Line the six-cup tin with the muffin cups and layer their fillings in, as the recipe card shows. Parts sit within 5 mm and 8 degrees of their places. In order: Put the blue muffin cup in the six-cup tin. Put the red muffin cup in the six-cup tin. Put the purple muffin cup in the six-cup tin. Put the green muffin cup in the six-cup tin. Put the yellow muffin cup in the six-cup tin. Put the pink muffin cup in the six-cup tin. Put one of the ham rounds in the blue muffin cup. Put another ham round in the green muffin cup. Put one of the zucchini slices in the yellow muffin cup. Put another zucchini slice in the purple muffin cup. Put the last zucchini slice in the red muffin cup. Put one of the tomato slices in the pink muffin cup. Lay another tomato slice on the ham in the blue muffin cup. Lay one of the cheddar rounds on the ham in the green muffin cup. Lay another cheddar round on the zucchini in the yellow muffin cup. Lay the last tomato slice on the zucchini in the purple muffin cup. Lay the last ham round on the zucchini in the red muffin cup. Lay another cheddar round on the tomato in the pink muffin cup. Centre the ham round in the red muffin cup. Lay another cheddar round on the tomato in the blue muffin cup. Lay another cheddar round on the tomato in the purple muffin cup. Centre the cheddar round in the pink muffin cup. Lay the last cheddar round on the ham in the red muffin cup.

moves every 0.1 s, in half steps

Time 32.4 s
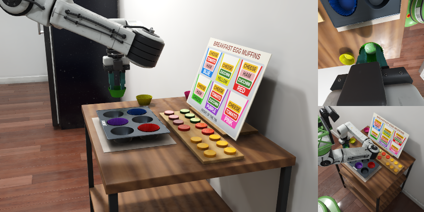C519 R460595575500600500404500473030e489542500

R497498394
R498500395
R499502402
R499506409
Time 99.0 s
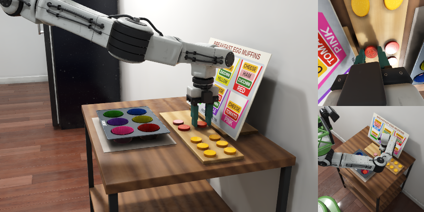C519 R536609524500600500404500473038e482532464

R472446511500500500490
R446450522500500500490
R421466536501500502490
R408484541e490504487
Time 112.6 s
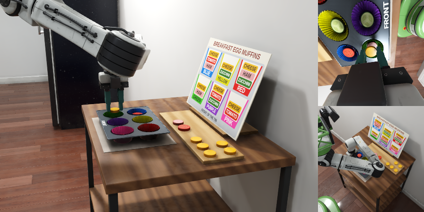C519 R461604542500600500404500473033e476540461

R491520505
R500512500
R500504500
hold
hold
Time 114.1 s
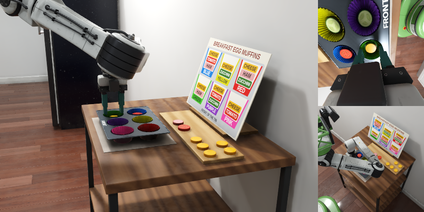C519 R460606543500600500404500472046e476541461

R516472488
R539464471
R561470454e479456447
R579482444e468462440
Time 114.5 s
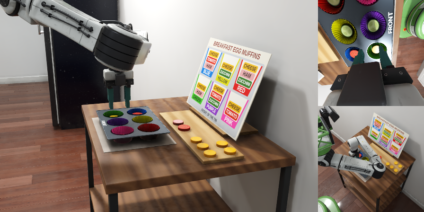C519 R468599537500600500404500473046e474534455

R587492439e466466444
R590496435e468466452
R590500435e471474461
R590500435e476478470
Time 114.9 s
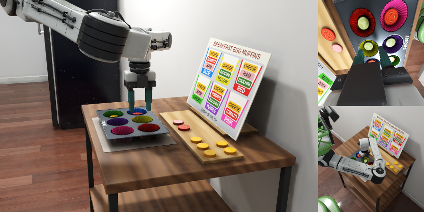C519 R487598524500600500404500472046e468528444

R588500436e480484477
R589498438
R588500436
R590500435
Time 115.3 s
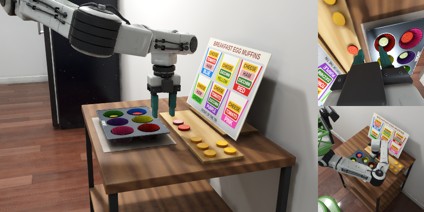C519 R506598510499600500404499472046e464524440

R587502439
R582504442
R569512452
R553520460
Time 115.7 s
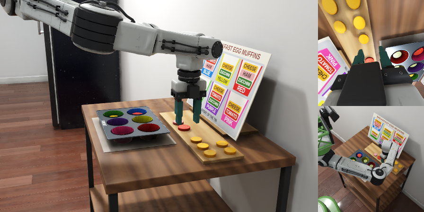C519 R523599498499600500404499472046e466523441

R534524474
R518520487
R507514496
hold
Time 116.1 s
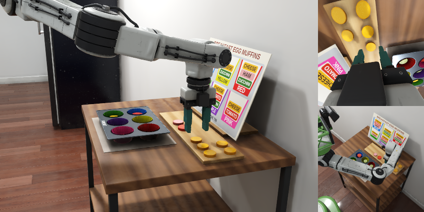C519 R528604494500600500404500472046e467525443

hold
hold
hold
R501510502
R501520502
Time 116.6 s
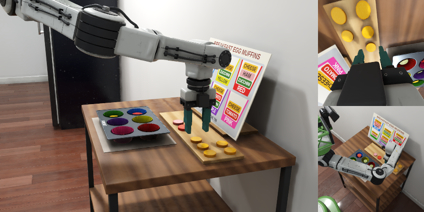C519 R528604494500600500404500472046e467526443

R498528501
R500528500
R500522500
R498514501
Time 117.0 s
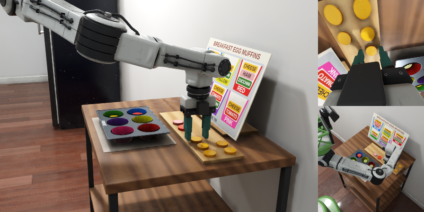C519 R528610495500600500404500473046e467529444

hold
R500502500
R500500500499500498486
hold
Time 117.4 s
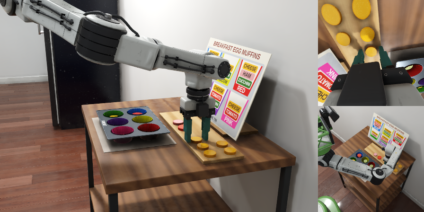C519 R528611495500600500404500472046e467529444

R500498500500500500500
hold
hold
hold
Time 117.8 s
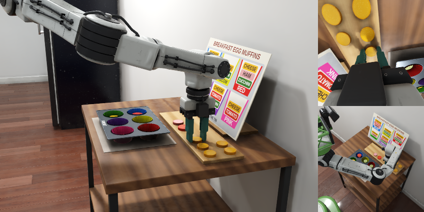C519 R528611495500600500404500472033e467529444

R500498500
R500488500e495500496
R497472502
R485456511
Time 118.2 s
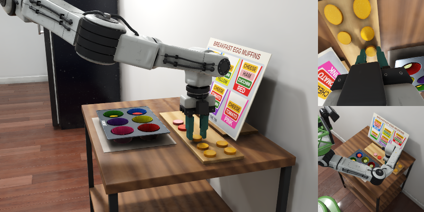C519 R528608495500600500404500472033e467529444

R470446524
R447456544
R428472559
R417488568
